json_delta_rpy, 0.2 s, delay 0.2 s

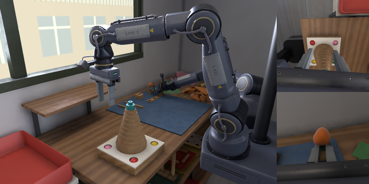R 810 -431 46, 93 -12 -34, -13 -99 0, 13. L 431 431 312, 0 -1 -100, 99 -11 0, 50. Base. Camera -85 923 591, 57 -75 -34, -80 -60 0

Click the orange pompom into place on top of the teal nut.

{"right": {"grip": 0.00}, "left": {"position": {"x": 0.8, "y": 28.9, "z": -0.4}, "rotation": {"roll": -0.3, "pitch": 0.2, "yaw": 5.2}}}
